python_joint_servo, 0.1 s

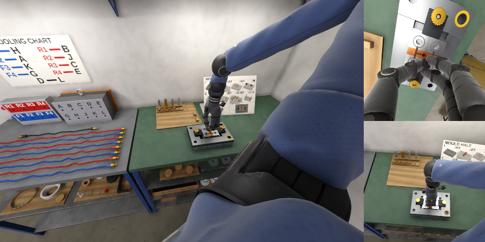R joints 7 125 -26 137 -52 15 -30, 394 -558 101, -2 5 -100, -94 33 3, 0, tips 0 -14 176, 15 13 179, -15 3 175. Torso joints 664. Base. Head -44 40. Camera 114 -67 609, 55 -52 -65, -69 -72 0
arm.servo_j([0.130, 2.183, -0.460, 2.389, -0.912, 0.260, -0.530])
arm.gripper.move(0.000)
arm.move_thumb(0.000, -0.014, 0.176)
arm.move_index(0.015, 0.013, 0.179)
arm.move_middle(-0.015, 0.003, 0.175)
torso.move(0.664)
base.move(0.000, 0.000, 0.000)
head.move(-0.761, 0.699)

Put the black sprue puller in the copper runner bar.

arm.servo_j([0.106, 2.185, -0.437, 2.387, -0.924, 0.259, -0.522])
arm.move_thumb(0.000, -0.006, 0.173)
arm.move_index(0.015, 0.001, 0.174)
head.move(-0.760, 0.699)
